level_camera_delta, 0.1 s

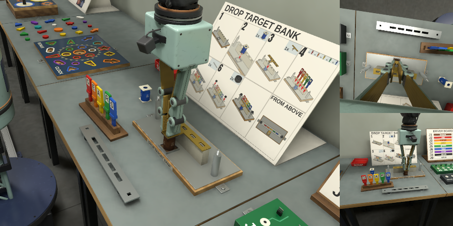R 26 420 612, 0 100 -1, -52 0 85, 12. Base. Camera 506, 3 54 84, 100 -6 0

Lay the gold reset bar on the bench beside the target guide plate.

R500495500500500500488 B500500500
